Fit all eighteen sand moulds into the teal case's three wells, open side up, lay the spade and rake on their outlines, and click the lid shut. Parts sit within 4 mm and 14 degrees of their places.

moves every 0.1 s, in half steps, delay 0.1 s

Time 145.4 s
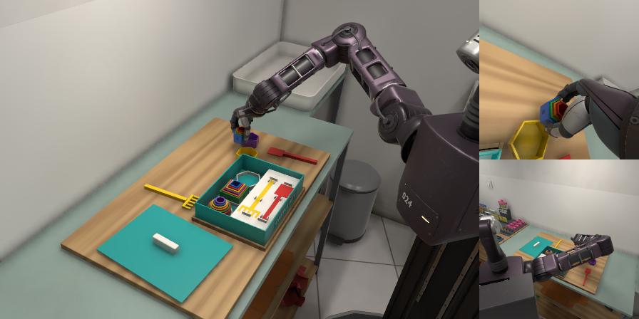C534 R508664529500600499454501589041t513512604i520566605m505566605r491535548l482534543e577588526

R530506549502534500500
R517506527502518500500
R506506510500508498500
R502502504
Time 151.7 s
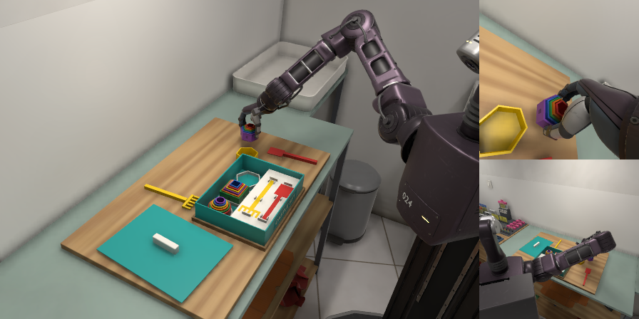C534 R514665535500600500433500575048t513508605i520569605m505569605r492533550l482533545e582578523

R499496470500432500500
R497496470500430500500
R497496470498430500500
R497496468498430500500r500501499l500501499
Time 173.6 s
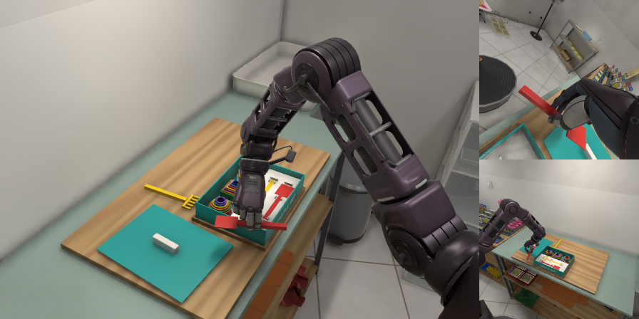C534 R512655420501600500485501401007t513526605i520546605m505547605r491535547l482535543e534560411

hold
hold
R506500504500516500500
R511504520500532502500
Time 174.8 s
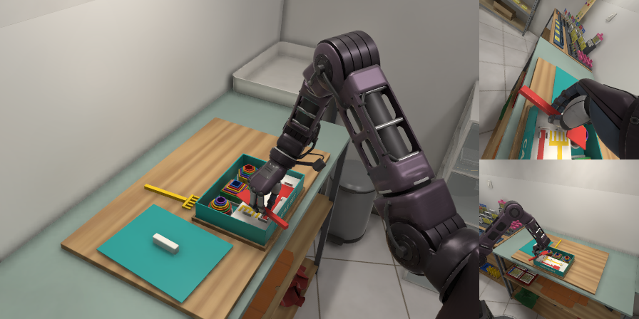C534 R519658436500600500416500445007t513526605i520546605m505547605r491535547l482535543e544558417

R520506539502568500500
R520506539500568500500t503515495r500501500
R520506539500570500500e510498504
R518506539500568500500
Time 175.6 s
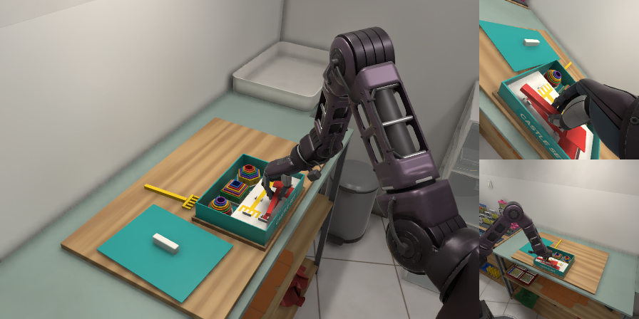C534 R527661453501600500406501535007t514527605i520547606m505547605r491536547l482535543e550557419

R504512508500518500500
R502510502
R500506498502502500500
R500502498
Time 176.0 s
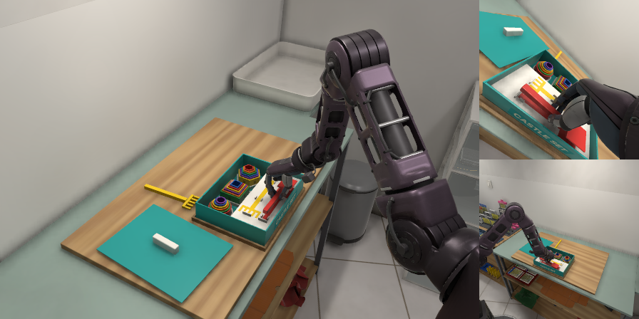C534 R528663455500600499413500549007t514527605i520547606m505547605r491536547l482535543e549559420

hold
hold
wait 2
Rt500514496
hold
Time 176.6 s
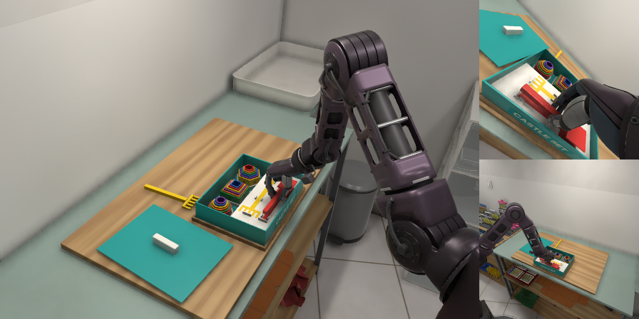C534 R528664455500600500413500549007t514527605i520547606m505547605r491536547l482535543e548559420

hold
R496510500500496500500
R494520504500494502500
R496516504
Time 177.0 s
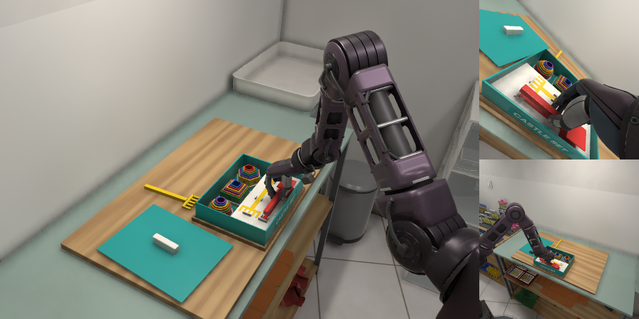C534 R528664455500600500412500548007t513527605i520546606m505547605r491536547l482535543e548560420

hold
hold
hold
hold
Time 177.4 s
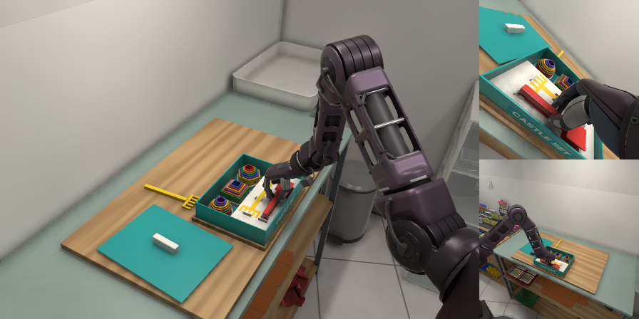C534 R528666456500600500411500546007t513527605i520546606m505547605r491536547l482535543e548562422

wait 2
R500500498500502500500
R498500498500506498500
R498502498500506498500
R500506498
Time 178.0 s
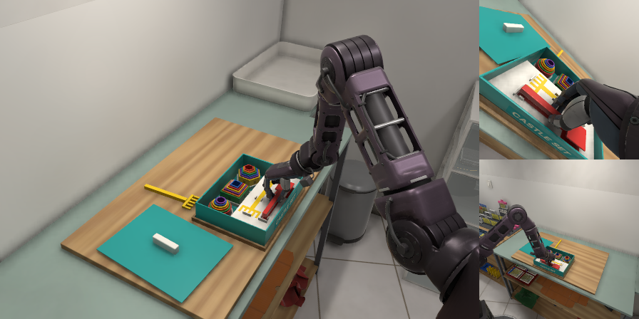C534 R527667456500600500412500548007t513527605i520546606m505547605r491536547l482535543e547562422

R500510498
R500510498
R500510498
R500510498
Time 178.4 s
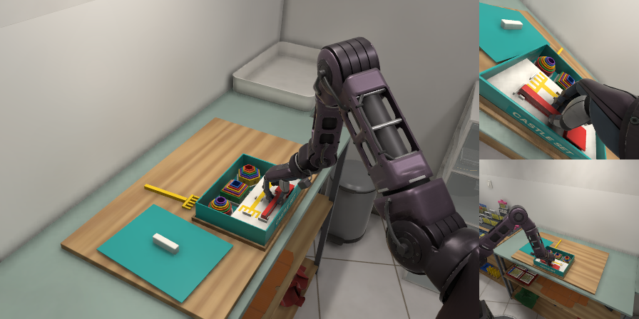C534 R527668456500600500413500549007t513527605i520546606m505547605r491536547l482535543e546563423

hold
R500500498
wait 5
Rt501512497i498494498m499494497
Rt500505499i499497499m500498499
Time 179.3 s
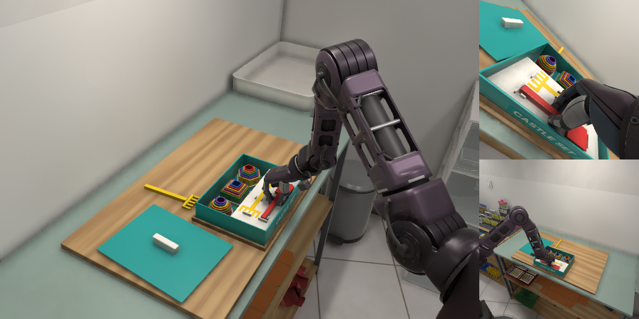C534 R527669457500600500413500549007t513527605i520546606m505547605r491536547l482535543e546564423

Rt500499500i500501500m500501500
Rt500497500i501503500m500503500
Rt500495500i500505500m500505500
hold
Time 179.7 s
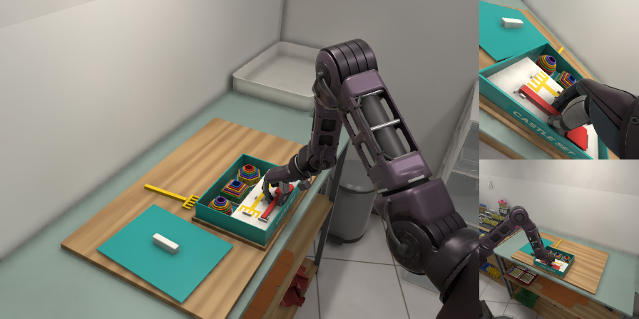C534 R527669457500600500413500549011t513525605i520549606m505549605r491536547l482535543e546564423

Ri500503500
Rt500497500i500502500
R500498498
R500484498t500497500
R500468498
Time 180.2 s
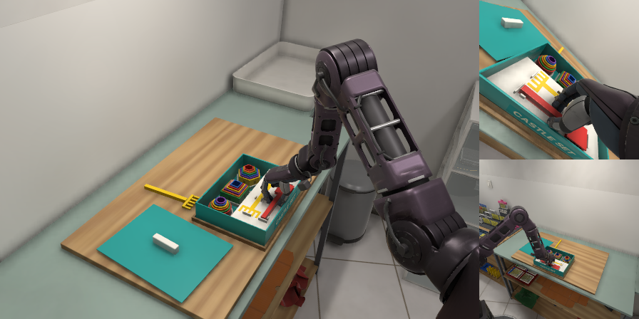C534 R527669457500600500413501549018t513522605i520552606m505552605r491536547l482535543e546564423

R500454498t500502500i500501500m500502500r500499502l500499501
R500450498t500504500r500499503l500498505
R498460498500500502500t500504500m500501500r500497504l500499504
R498474498t499503500r500499505
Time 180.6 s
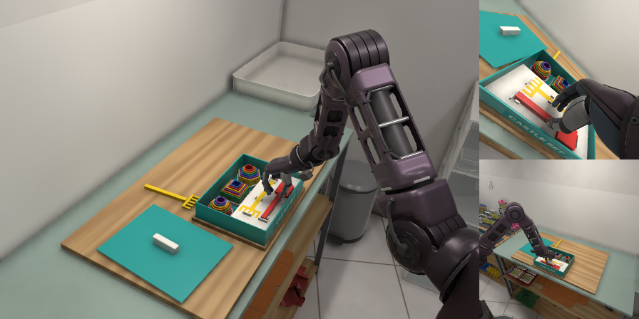C534 R527661457500600500413500549019t513522605i520553606m505554605r492535549l482534544e549558419

R500486498l500500501
Rr500501503l500500501
Rr500500502l500500501
Rl500500501
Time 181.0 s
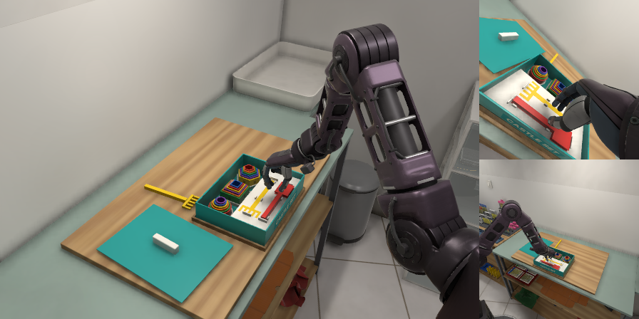C534 R527658457500600500413500549016t513525605i520554606m505554606r492534554l481534548e551555417

Rr500500501l500500501
R500488498t500496500i500504500m500504500l501499502
R500464498502500498500
R500442496e500466460
R500436496e486468453
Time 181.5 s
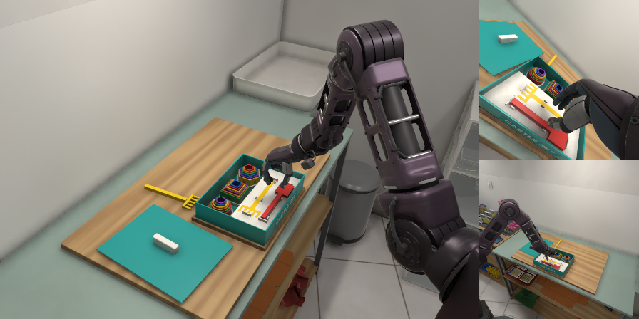C534 R527653457500600500413500549023t512521605i520557606m505557606r492534555l482533550e552553415

R498448496i500501500e482478461
R498472498
hold
hold
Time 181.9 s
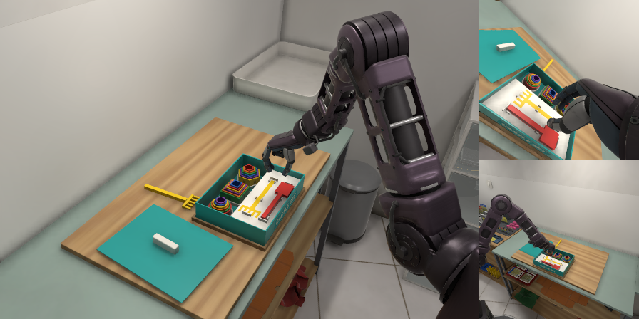C534 R527645457501600500413500549024t512521605i520558606m505558606r492534555l482533550e549548407

hold
hold
B502495508
B507485524
